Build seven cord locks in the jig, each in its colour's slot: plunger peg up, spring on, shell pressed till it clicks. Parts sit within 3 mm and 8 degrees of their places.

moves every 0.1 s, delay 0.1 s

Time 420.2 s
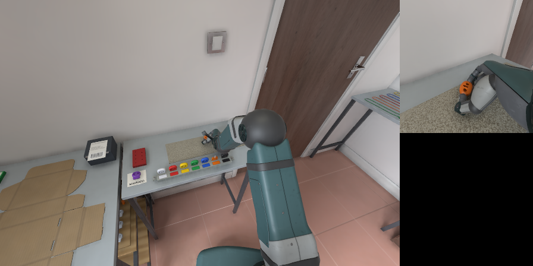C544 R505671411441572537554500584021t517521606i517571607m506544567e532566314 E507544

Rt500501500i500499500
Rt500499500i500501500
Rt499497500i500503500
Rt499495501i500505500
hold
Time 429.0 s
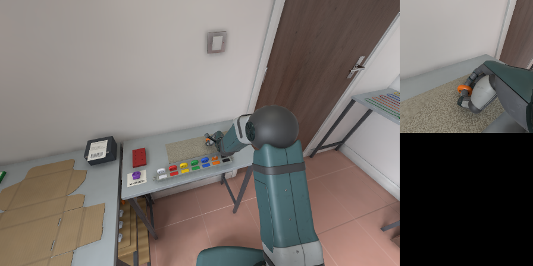C544 R509668403443575535553500585004t517531606i519556608m506544574e534559309 E507544

Rt501502499i500500499m500500497
R500500501497496494500t500503499i500499500
R500500501491488484500m500500497
R499500501489481476500
R499499501490476474500i500498499
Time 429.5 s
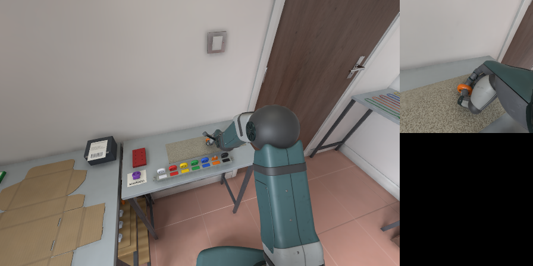C544 R509669403452585523543500590002t518533606i519557608m507544571e534559308 E507544

R500499501493474475500m500500499
R500499501495472476500
R499500500498471476500
R498500500500470477500
R499500500503470478500
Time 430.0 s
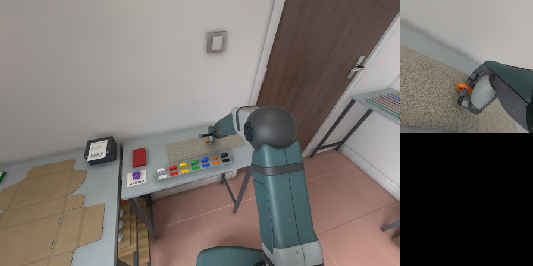C544 R511669402495600500488499599002t518534606i518557608m507544569e533559308 E507544

R499500500505469478500
R498500500508470479500
R498500500511471479500
R499500500509477484500
R500500500505489492500
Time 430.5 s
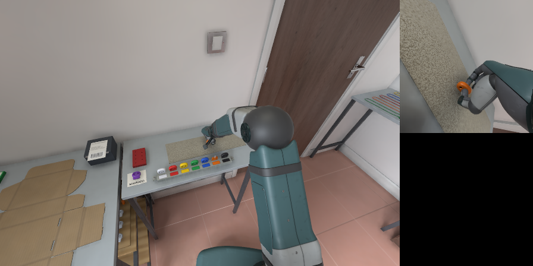C544 R511669403526595519443499582002t518534606i518557608m507544569e532559308 E507544

R500500500
R500500500500500500500
hold
hold
Rt500502499i501496498m500500499
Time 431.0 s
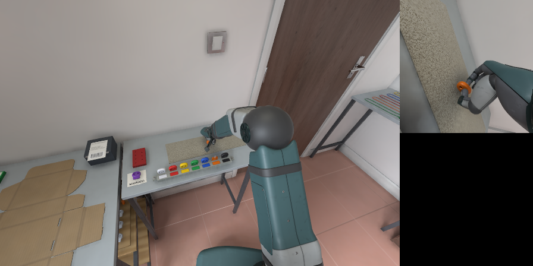C544 R511669403528593522438500579002t518534606i518557608m507544569e531559308 E507544

R500499500t500503498i501495497m500500497
R500495500t500504498i501494497
R501490498m500500497
R502481493500502501500m500500497
R504474485499504503500
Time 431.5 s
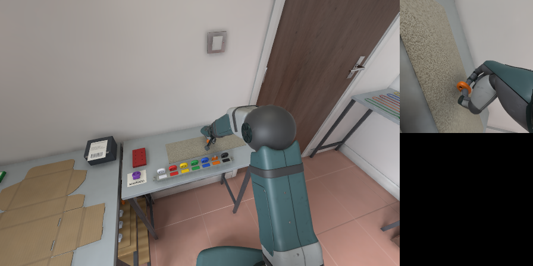C544 R512666403528593522439500579001t518534606i518557608m507544566e532558306 E507544

R508474469498510507500
R512479454497515511500m500501498
R514486447497517514500
R514494448497518514500
R511502460497515511500
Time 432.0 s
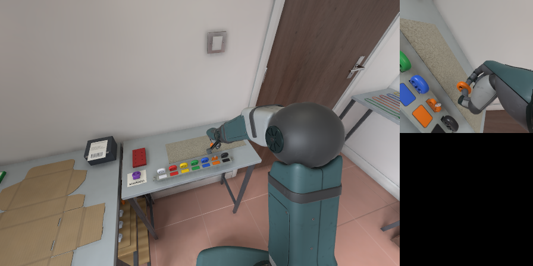C544 R516655382515598514458493591002t518534606i518557608m507545563e536545290 E507544

R508506473498510508500
R504506487499505504500
R502504496
R501502500
R500501500
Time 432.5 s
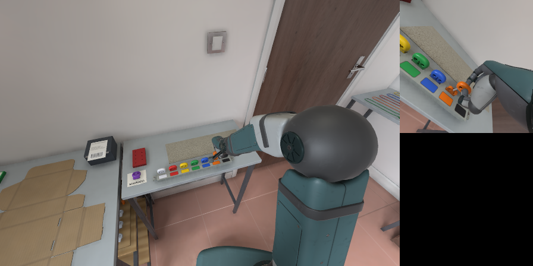C544 R518657372507599511471492595002t518534606i518557608m507545563e538541282 E507544

hold
hold
R497502499499500500500
R494503498498500501500
R495505498
R498507499
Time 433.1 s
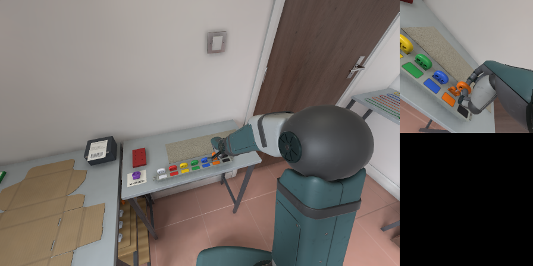C544 R517658371506599509471493595002t518534606i518557608m507545563e538542283 E507544

R500508500
R500508500
R500508500
R499508500
R499507500
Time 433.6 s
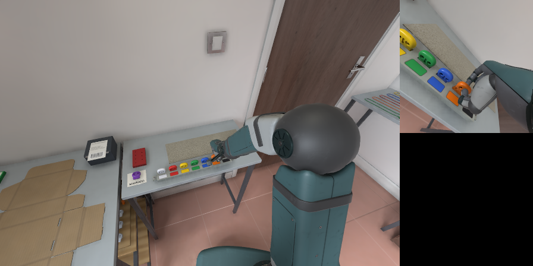C544 R517663371506599509471493595002t518534606i518557608m507545563e537544287 E507544

R500507500
R500506500
R500505500
R500504500
hold
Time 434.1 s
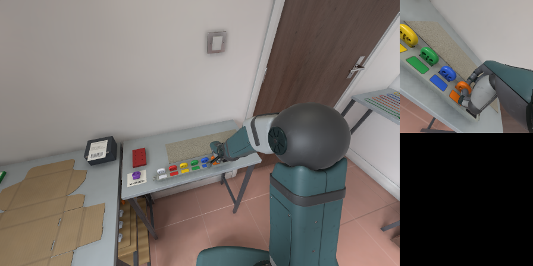C544 R516665372506599509471493595002t517534606i518557608m507545563e536545289 E507544

hold
R500500500
hold
hold
hold
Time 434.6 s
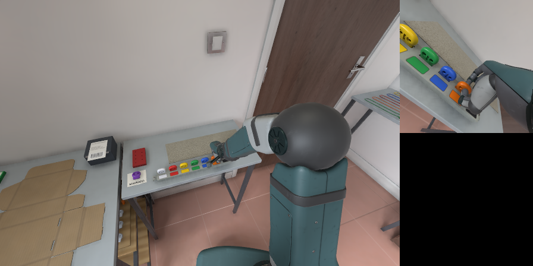C544 R516665371506599509471493595002t517534606i518557608m507545563e536544288 E507544

R500500500
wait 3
R500502500t500503499i501495498
R500503500500501500500t500501500i500498499
Rt500499500i500501500
R500501500500500500500t500497500i500503500
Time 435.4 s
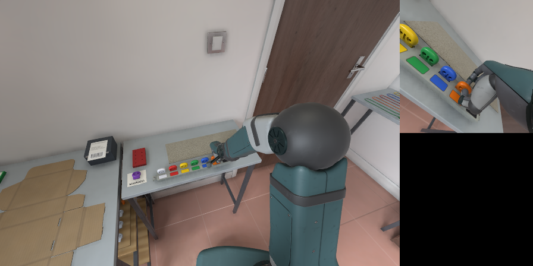C544 R516665371505599509471493595002t517534606i518557608m507545563e536545289 E507544

R500493500t500494500i499505500
R500483500500499499500t499489500i498513499m500499505
R500474500t500493501i499510500m500499506
R498468500500498499500m500500507
R493460501500495497500i500501500m500500506
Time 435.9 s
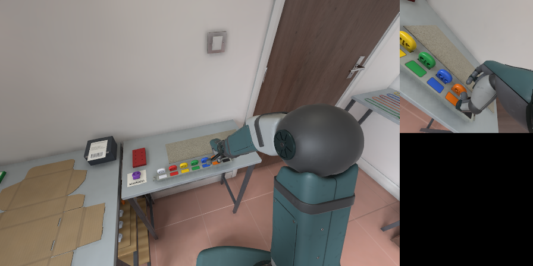C544 R516658371506599509470493595017t517524606i517569608m507544567e538541281 E507544

R487456501499490494500m500500505
R480464500499485491500m500500504
R476478500499482490500
R483490501500488493500
hold
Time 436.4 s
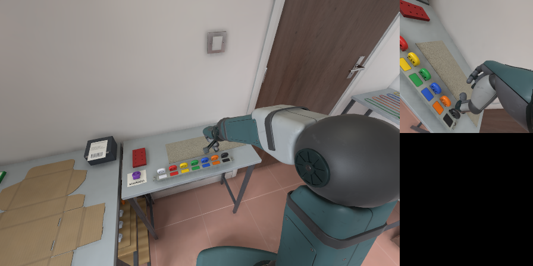C544 R509641372516598510451499587017t517524607i517569608m507544574e538538273 E507544

hold
hold
hold
hold
hold
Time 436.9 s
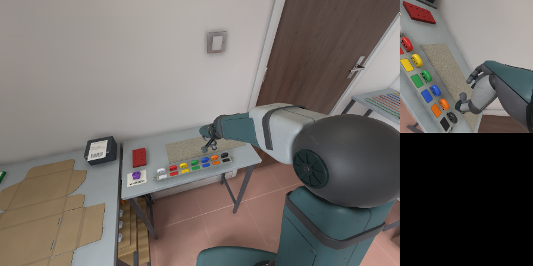C544 R508640372518598511447500585017t517524607i517569608m507544574e537538273 E507544

hold
hold
hold
hold
hold
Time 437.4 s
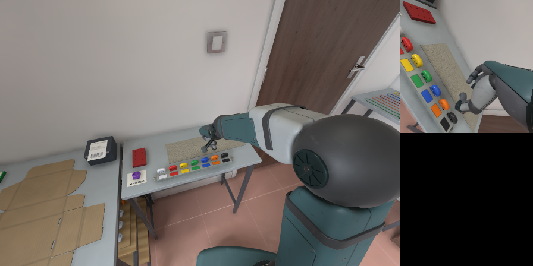C544 R508640372518598511447500585017t517524607i517569608m507544574e537538273 E507544

done
